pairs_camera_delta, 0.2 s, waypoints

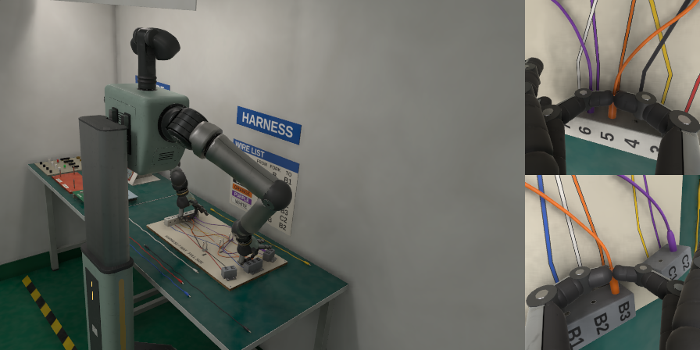R -48 359 1771, 14 64 75, 71 -59 37, 0, tips 0 -10 129, 23 93 137, 0 8 131, -23 93 137. L -356 222 2067, 20 88 42, -72 42 -55, 0, tips 0 10 129, 23 -78 145, 0 -6 131, -23 -78 145. Base. Camera 977, 9 -94 -34

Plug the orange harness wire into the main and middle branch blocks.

R: position x=+13 y=+8 z=-11 rotation rx=-0.9 ry=+0.6 rz=-0.7 thumb thumb_x=+0 thumb_y=+8 thumb_z=-5 index index_x=+0 index_y=+3 index_z=-3 middle middle_x=+0 middle_y=-12 middle_z=-8 ring ring_x=+0 ring_y=+3 ring_z=-3 | L: position x=-12 y=-4 z=+13 rotation rx=+1.3 ry=-0.4 rz=+1.5 thumb thumb_x=+0 thumb_y=-19 thumb_z=-14 index index_x=+0 index_y=+0 index_z=+0 middle middle_x=+0 middle_y=+29 middle_z=-26 | base forward=+0 left=+0 turn_left=+0.0
